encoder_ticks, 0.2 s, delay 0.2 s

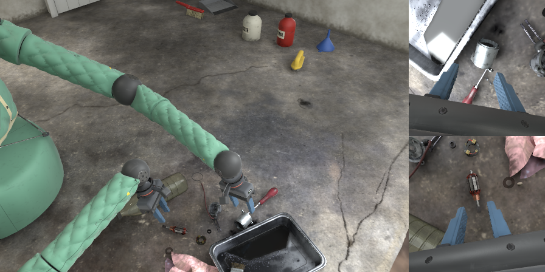R joints 28 36 -44 113 28 -96 64, 706 -199 97, 33 -9 -94, -28 -96 -1, 34. L joints 65 -3 -72 48 -131 72 -80, 985 -177 106, 28 -6 -96, -74 62 -26, 58. Torso joints 32. Camera 865 -909 1093, -1 75 -67, 100 -1 -2
2365,2460,1548,3338,2362,956,2771,34,2789,2017,1225,2591,555,2870,1141,58,32

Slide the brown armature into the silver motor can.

2365,2460,1548,3337,2363,957,2770,34,2790,2017,1225,2590,555,2870,1141,58,27
